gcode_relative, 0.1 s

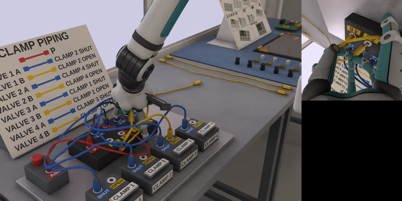R 605 210 94, 47 -40 -79, 65 76 0, 3, tips 0 -9 134, 99 -32 140, 5 8 133, -7 7 133, -105 -34 136. Base. Camera -2 843 558, 57 -69 -45, -77 -64 -1

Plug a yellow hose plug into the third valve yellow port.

G91 G1 X0.0 Y0.0 Z0.0 A0.0 B0.0 C0.0 S0.0
